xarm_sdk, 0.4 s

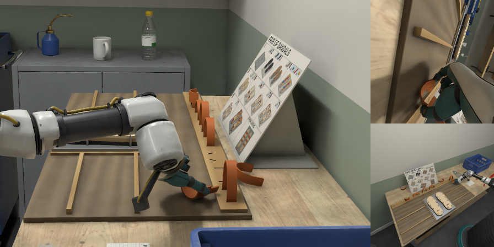R 571 -498 39, 80 -17 -57, 10 98 -14, 35, tips 16 13 124, 15 82 125, 6 44 65, -10 41 58, -21 40 53. Base. Camera -273 -1318 525, 68 68 -29, 71 -70 3
arm.set_servo_cartesian([570.6, -498.2, 38.6, -165.8, 53.8, -174.3])
arm.set_gripper_position(309)
arm.move_thumb(15.5, 13.1, 124.4)
arm.move_index(15.2, 81.9, 125.4)
arm.move_middle(6.2, 44.0, 65.4)
arm.move_ring(-9.5, 40.6, 58.0)
arm.move_little(-21.0, 40.5, 53.0)
base.move(0.0, 0.0, 0.0)

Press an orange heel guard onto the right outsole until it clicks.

arm.set_servo_cartesian([571.5, -470.3, 67.6, -170.5, 48.6, -180.0])
arm.set_gripper_position(178)
arm.move_thumb(17.0, 36.3, 120.4)
arm.move_index(17.4, 58.1, 121.5)
arm.move_middle(6.2, 45.0, 62.4)
arm.move_ring(-9.6, 41.2, 56.8)
arm.move_little(-21.2, 41.4, 51.3)
